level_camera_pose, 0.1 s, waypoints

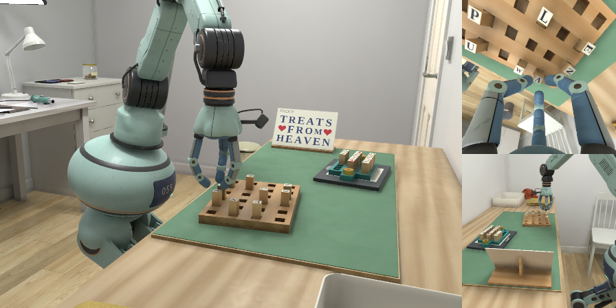R -21 264 842, 0 100 0, -23 0 -97, 25, tips 0 -20 147, 17 10 147, -18 11 147. Base. Camera 345, 1 24 97, 100 -3 0
R495566460500600500477500403025t500500500i500500500m500500500 B500500500

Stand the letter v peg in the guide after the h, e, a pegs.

R495567460500600500473500404024m501500500
